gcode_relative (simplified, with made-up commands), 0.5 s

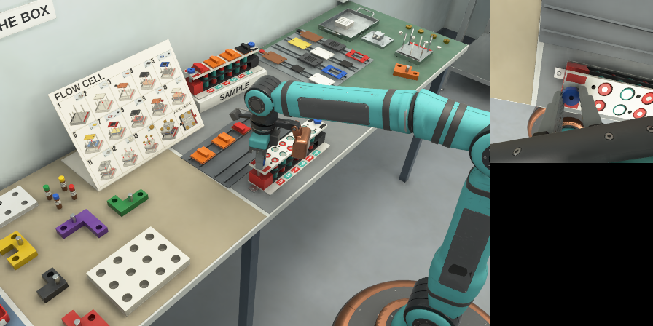R 565 272 94, 0 -1 -100, 69 -73 1, 23. Camera -273 859 1030, 62 -40 -68, -51 -86 3

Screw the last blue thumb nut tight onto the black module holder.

G91 G1 X0.2 Y1.0 Z-0.5 A0.1 B0.3 C20.3 S38.2
